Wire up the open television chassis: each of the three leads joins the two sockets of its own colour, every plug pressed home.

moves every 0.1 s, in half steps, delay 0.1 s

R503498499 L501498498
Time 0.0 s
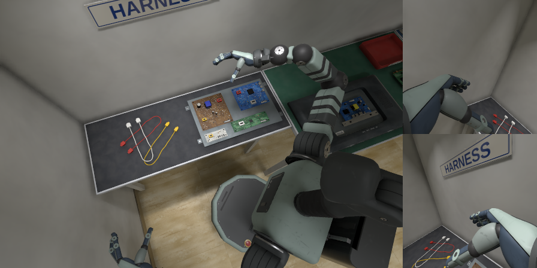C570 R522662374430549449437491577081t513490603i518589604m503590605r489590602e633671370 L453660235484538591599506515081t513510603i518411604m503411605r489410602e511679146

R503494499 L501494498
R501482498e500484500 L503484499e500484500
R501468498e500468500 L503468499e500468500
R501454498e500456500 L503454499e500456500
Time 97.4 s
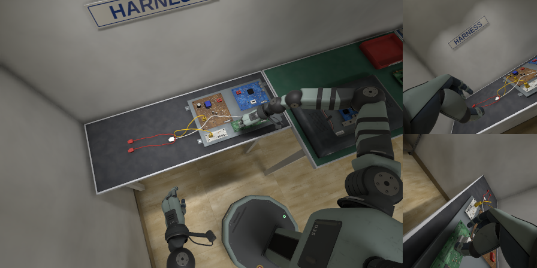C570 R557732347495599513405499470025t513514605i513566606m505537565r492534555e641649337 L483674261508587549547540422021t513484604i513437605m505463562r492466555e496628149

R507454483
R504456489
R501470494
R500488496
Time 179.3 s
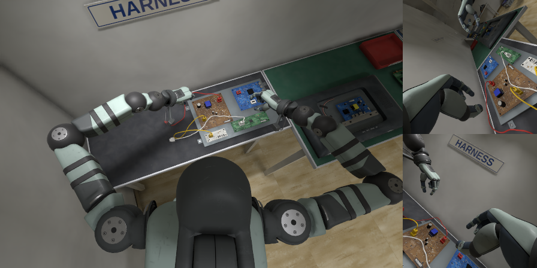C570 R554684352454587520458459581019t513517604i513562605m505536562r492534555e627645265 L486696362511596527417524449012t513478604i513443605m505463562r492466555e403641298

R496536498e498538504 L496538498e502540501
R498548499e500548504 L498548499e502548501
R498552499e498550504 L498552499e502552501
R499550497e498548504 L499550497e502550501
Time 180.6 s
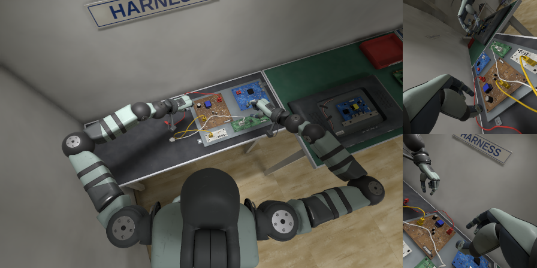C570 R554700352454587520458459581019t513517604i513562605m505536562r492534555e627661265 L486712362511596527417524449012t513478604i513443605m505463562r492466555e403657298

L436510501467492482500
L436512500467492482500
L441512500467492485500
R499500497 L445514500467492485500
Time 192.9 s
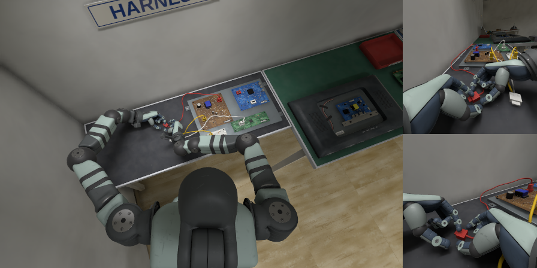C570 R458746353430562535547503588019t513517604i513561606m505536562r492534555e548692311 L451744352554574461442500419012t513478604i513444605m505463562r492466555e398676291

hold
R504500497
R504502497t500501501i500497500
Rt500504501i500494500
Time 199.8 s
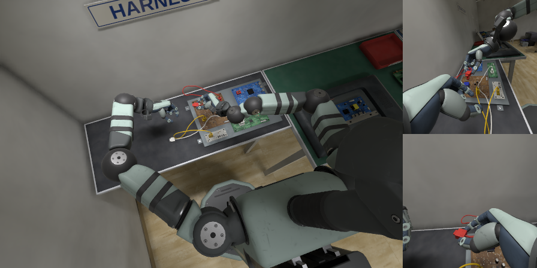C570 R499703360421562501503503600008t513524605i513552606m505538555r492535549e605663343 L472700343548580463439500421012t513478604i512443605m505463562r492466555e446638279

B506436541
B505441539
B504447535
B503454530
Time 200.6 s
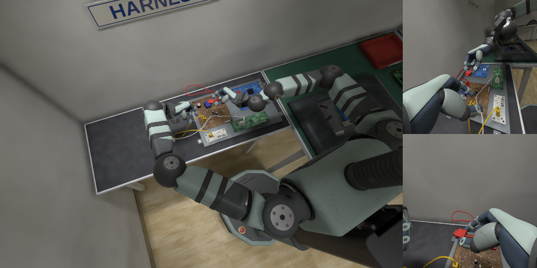C570 R516703366423561484483503598008t512524605i513552606m505538555r492535549e624663369 L494700343554580473456500410012t513478604i512443605m505463562r492466555e480638275

hold
hold
hold
hold
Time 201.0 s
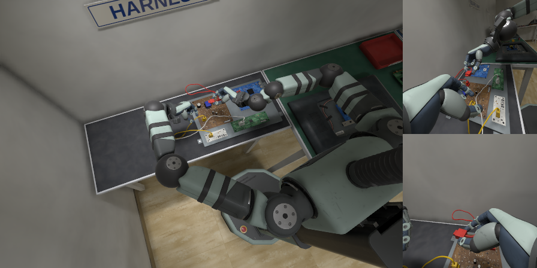C570 R517703366423562484482503598008t512524605i513552606m505538555r492535549e625663371 L494700343554580474457500410012t513478604i512443605m505463562r492466555e482638275

hold
hold
hold
hold
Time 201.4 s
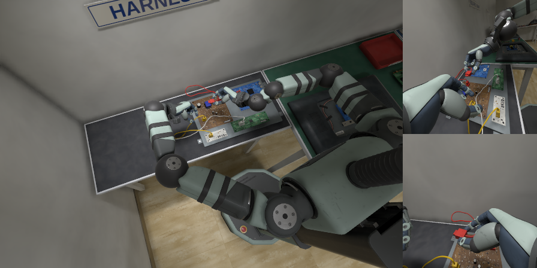C570 R517703366423562484482503598008t512524605i513552606m505538555r492535549e625663371 L494700343554580474457500410012t513478604i512443605m505463562r492466555e482638275

hold
hold
R510502507509492491500
R516504516519482485500
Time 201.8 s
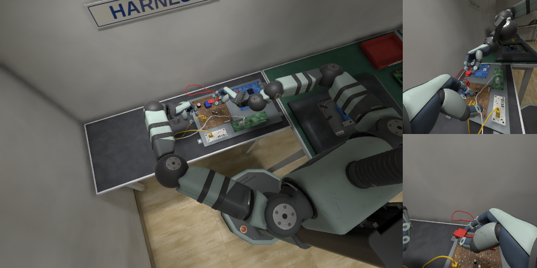C570 R516703366423562484482503598008t512524605i513552606m505538555r492535549e625663371 L494700343554580474457500410012t513478604i512443605m505463562r492466555e482638275

R521506520524478481500
R522506519524478481500
R520506518524478481500
R520508518524476481500
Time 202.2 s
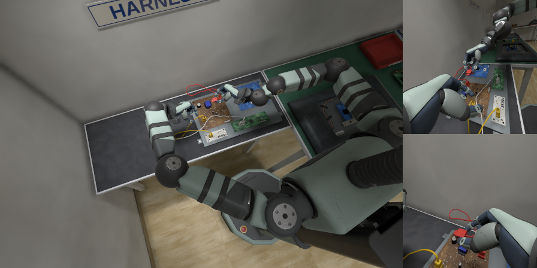C570 R521705370435575485466490594008t512524605i513552606m505538555r492535549e627657373 L494700343554580474457500410012t513478604i512443605m505463562r492466555e482638275

R519508519523476483500
R519506519523478483500
R520508518523478483500
R520508518525476484500
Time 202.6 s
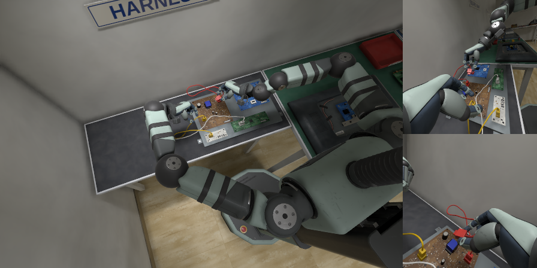C570 R525707374448585488449480584008t512524605i513552606m505538555r492535549e629652374 L494700343554580474457500410012t513478604i512443605m505463562r492466555e482638275

R520508518525476484500e510488503
R522508519525476484500
R522508519525476484500
R520506518524476486500
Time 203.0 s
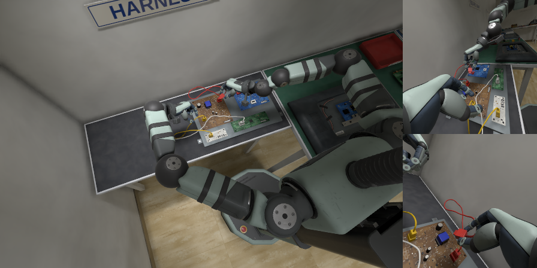C570 R529710379460592496432474569008t512524605i513552606m505538555r492535549e631648375 L494700343554580474457500410012t513478604i512443605m505463562r492466555e482638275

R520508518524476486500
R520510518524476486500
R522510519526476487500
R522508519526476487500
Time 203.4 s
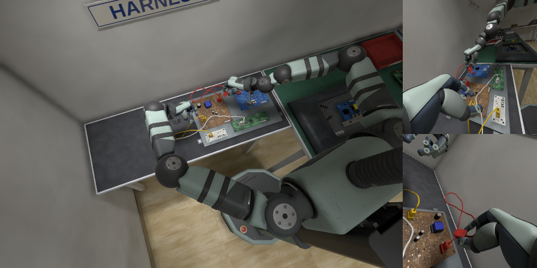C570 R532712383469595505420471553008t512524605i513552606m505538555r492535549e633644375 L494700343554580474457500410012t513478604i512443605m505463562r492466555e482638275

R522508519526476487500
R520510518525476488500
R521510516525476488500
R523510517526476487500e506498501
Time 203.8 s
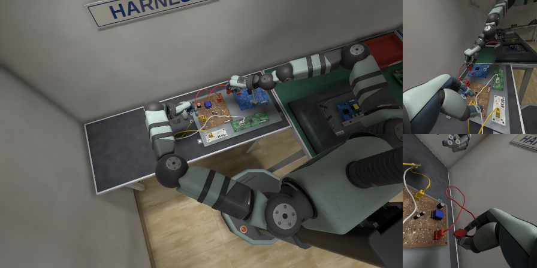C570 R537714387476596518410472532008t512524605i513552606m505538555r492535549e635642375 L494700343554580474457500410012t513478604i512443605m505463562r492466555e482638275

R522506519526476487500
R522504519525474488500
R522502519526474489500
R522502519526476489500
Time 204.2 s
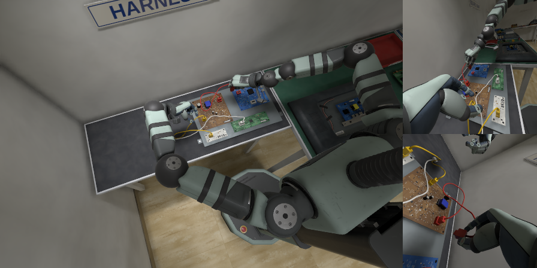C570 R542716392481592533403477507008t512524605i513552606m505538555r492535549e637640376 L494700343554580474457500410012t513478604i512443605m505463562r492466555e482638275

R523504517526476489500
R523506517526476489500
R523508517525476491500
R522512519525476491500
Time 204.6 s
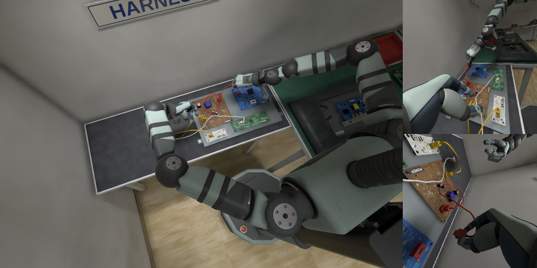C570 R546717397481586547402486486008t512524605i513552606m505538555r492535549e638638376 L494700343554580474457500410012t513478604i512443605m505463562r492466555e482638275

R522520519526476489500
R521524516525478491500
R515518510516486495500
R507506504505494498500
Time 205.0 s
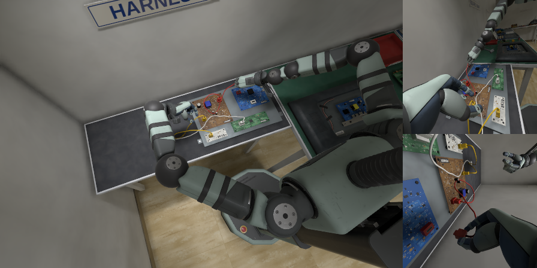C570 R550721401477578558405496468008t512524605i513552606m505538555r492535549e639638376 L494700343554580474457500410012t513478604i512443605m505463562r492466555e482638275

hold
R502498496
hold
hold
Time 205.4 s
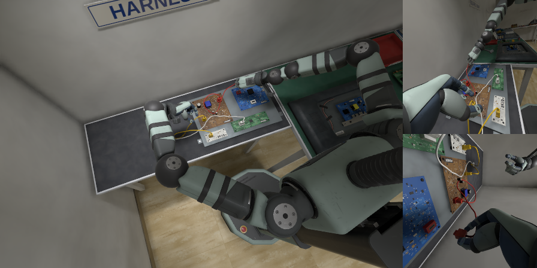C570 R550721401477578558406497467008t512524605i513552606m505538555r492535549e639638376 L494700343554580474457500410012t513478604i512443605m505463562r492466555e482638275

R506514497
R511528492498500499500e504528502
R514536492e502528501
R512534495497500501500e497526501
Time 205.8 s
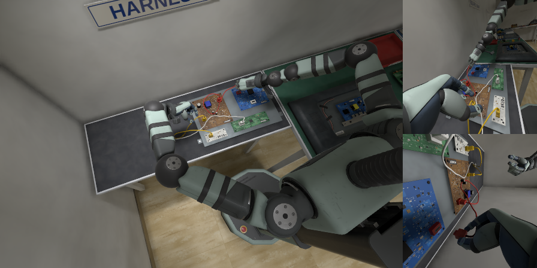C570 R551725400477578558406497467008t512524605i513552606m505538555r492535549e639641376 L494700343554580474457500410012t513478604i512443605m505463562r492466555e482638275

R509534496e491524500
R506532497e494526499
R505520496
hold
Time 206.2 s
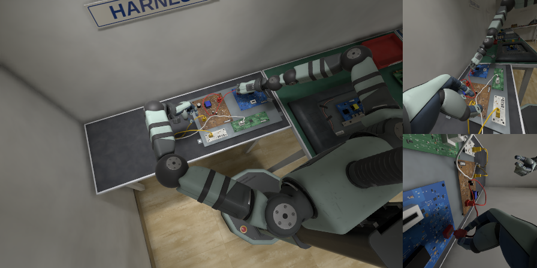C570 R553733399477579557406496467008t512524605i513552606m505538555r492535549e639645376 L494700343554580474457500410012t513478604i512443605m505463562r492466555e482638275

hold
R501498498
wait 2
R503500499t501509498i501491498
R503504499
R503510499
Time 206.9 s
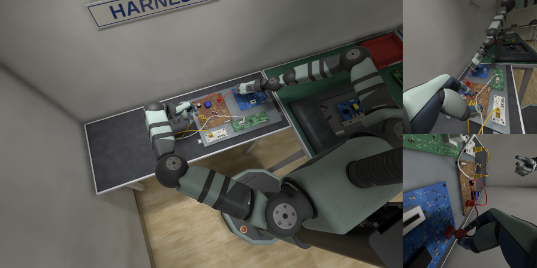C570 R553733399477579557406496467008t512524605i513552606m505538555r492535549e639646376 L494700343554580474457500410012t513478604i512443605m505463562r492466555e482638275

R501510498t501510498i501490497m500500499r500501499
R501508498
R503508499t502512497i502488496
Rt502514496i502487496m500500499r500500499
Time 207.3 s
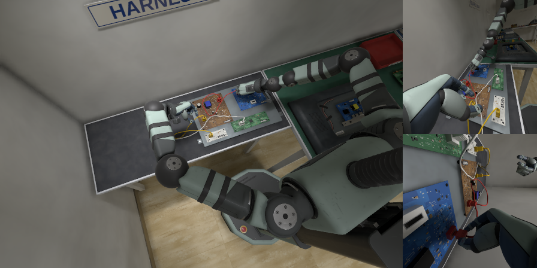C570 R552734400477579557406496467008t511524605i513551606m505538555r492536548e638647376 L494700343554580474457500410012t513478604i512443605m505463562r492466555e482638275

R503504499t503515496i503485495
Rt503517495i503484494m500500499
Rt503518494i503482493m500500499
R504504497t503519494r500501499
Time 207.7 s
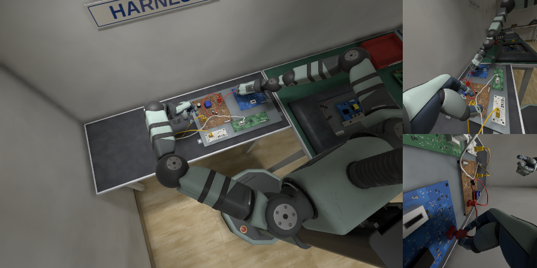C570 R552734400477579557406496467007t511525605i514551606m505538554r492536547e638647376 L494700343554580474457500410012t513478604i512443605m505463562r492466555e482638275

Ri502482493m500500499
hold
hold
R506502497
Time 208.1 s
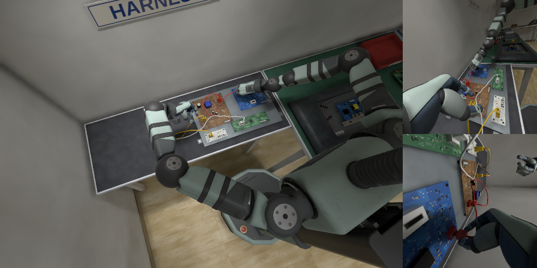C570 R552734400477579557406496467007t510525605i513550606m505538553r492537547e638647376 L494700343554580474457500410012t513478604i512443605m505463562r492466555e482638275

R510502494
R510500494
R510500494
R506498497
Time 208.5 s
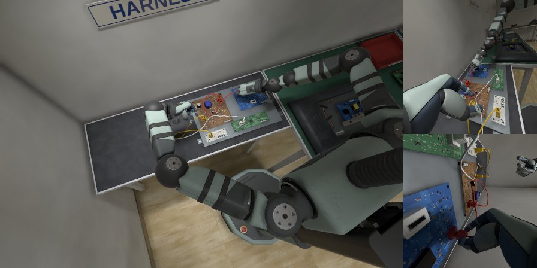C570 R553734399477579557406496467007t511525605i513550606m505538553r492537547e639647376 L494700343554580474457500410012t513478604i512443605m505463562r492466555e482638275

Rt503517495i502484494
Rt503515496i502486495
R500500500t502510497i501491497
Rr500499501
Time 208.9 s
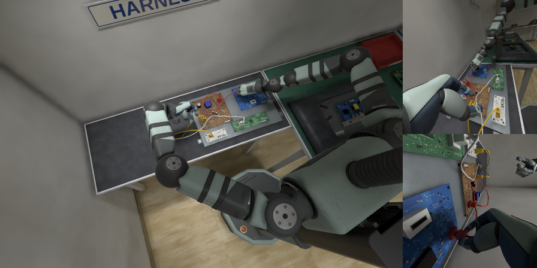C570 R554734399477579557406496467007t511524605i513550606m505538553r492537547e639647376 L494700343554580474457500410012t513478604i512443605m505463562r492466555e482638275

Rm500500501
hold
hold
hold
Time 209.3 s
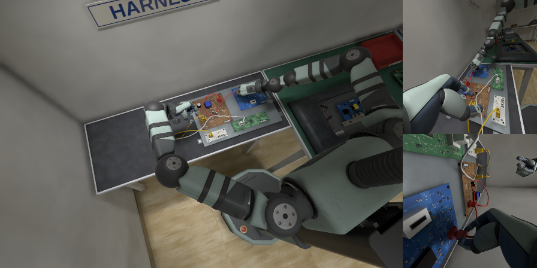C570 R554734399477579557406496467008t511524605i513551606m506538554r492536547e639647376 L494700343554580474457500410012t513478604i512443605m505463562r492466555e482638275

hold
Rt502509498i501491498m500499501r500500501
R503500499498502499500i501492498
R502500501487500495500t502508499m500499502r500499502
R501500503475500491500t502509498
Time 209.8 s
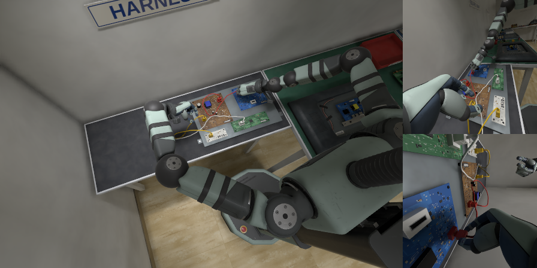C570 R554734399477579557405496468008t511524605i513551606m506537555r492536548e639647376 L494700343554580474457500410012t513478604i512443605m505463562r492466555e482638275

R500498504469500490500i502491497
R500498504467500489500t502510498i502490497
R500500504466498488500t502511498m500500499r500501499
R501500503466498488500t502512497i501489496m500500498
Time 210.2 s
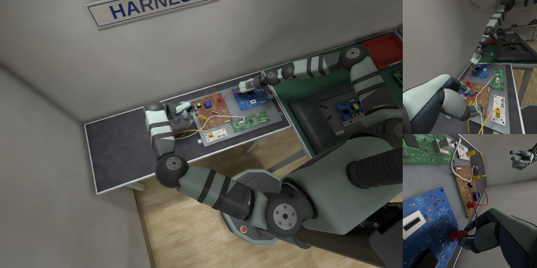C570 R553734399483590540405496468007t511524605i513551606m506537556r492535550e637644376 L494700343554580474457500410012t513478604i512443605m505463562r492466555e482638275

R501502503466500488500
R502502501467500489500r500500499
R503502499479500493500i502489497m500501498
hold
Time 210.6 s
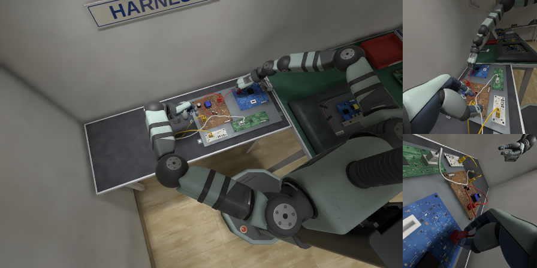C570 R553734400490598517405496469007t510524605i513551606m506537555r492536548e631645375 L494700343554580474457500410012t513478604i512443605m505463562r492466555e482638275

hold
hold
Rt503513497i502487496m500499500
R502502496500508500500t504520493i503480492m500499501
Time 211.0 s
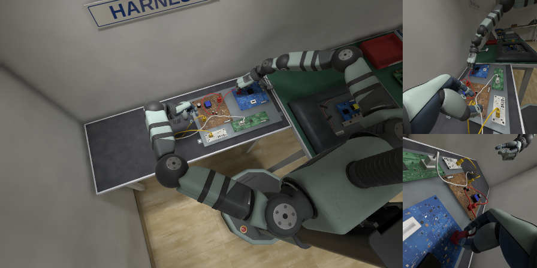C570 R553734400492599514405496469008t510525605i513551606m506538553r492535548e631645375 L494700343554580474457500410012t513478604i512443605m505463562r492466555e482638275

R502502496500518500500t505527490i505474488
R502502496502524501500t505527489m500500499
R501502498502524501500r500501499
R501502498500516500500
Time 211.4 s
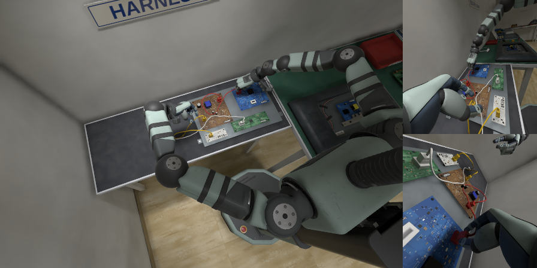C570 R553734399493599515402496479006t509525605i513550606m506537554r492535548e632645375 L494700343554580474457500410012t513478604i512443605m505463562r492466555e482638275

R503502499500508500500
hold
hold
hold
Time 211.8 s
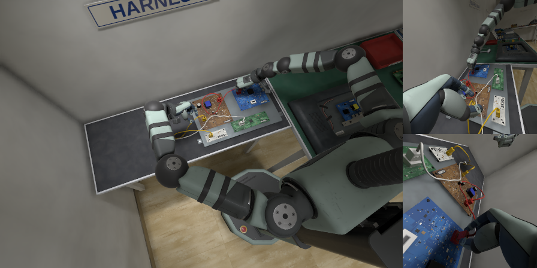C570 R553734400494599516401496487006t509525605i513550606m506538553r492536547e633645375 L494700343554580474457500410012t513478604i512443605m505463562r492466555e482638275

R504504497500496500500
R504502497500488500500
R504502497501484498500
hold
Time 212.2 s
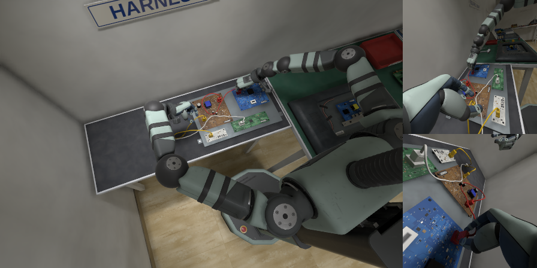C570 R553734399493599516402496481006t509525604i513550606m506538553r492536547e632645375 L494700343554580474457500410012t513478604i512443605m505463562r492466555e482638275

hold
hold
hold
hold
R504504497500506500500
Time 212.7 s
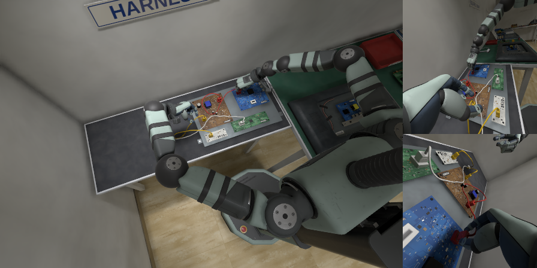C570 R553734399494599516402497479006t509526604i513550606m506538553r492536547e632645375 L494700343554580474457500410012t513478604i512443605m505463562r492466555e482638275

R505510498500518500500
R507512499497520501500
R509514500492508498500
R508516502490494497500
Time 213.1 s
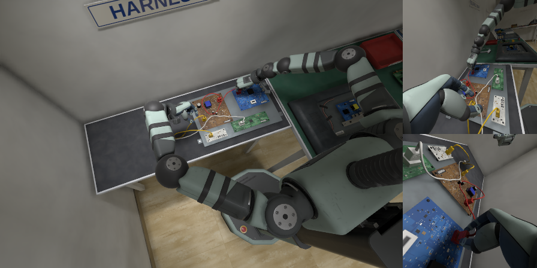C570 R553735399494599515401496489006t509526604i513550606m506538553r492536547e633645375 L494700343554580474457500410012t513478604i512443605m505463562r492466555e482638275

R504516500491484495500
R504518497496480498500
R505518496504482500500
R505518491510492503500
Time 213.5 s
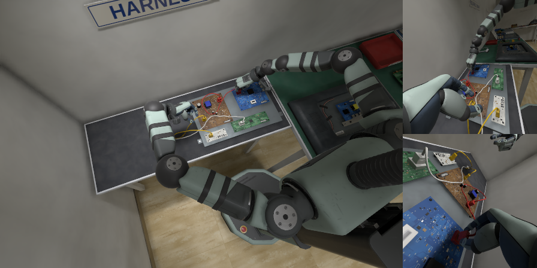C570 R553735400494599511402496478006t508526604i513550606m506538553r492536547e630646375 L494700343554580474457500410012t513478604i512443605m505463562r492466555e482638275

R506518489514506503500
R507518490512516502500
R507516495506522501500
R507516499498516499500
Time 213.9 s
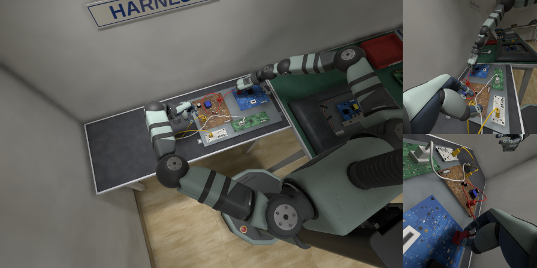C570 R553736399492598521402496483006t507526604i513550606m506538553r492536547e632645375 L494700343554580474457500410012t513478604i512443605m505463562r492466555e482638275

R510516503492504498500
R509516505490494497500
R508518502495490497500
R507518499497490496500
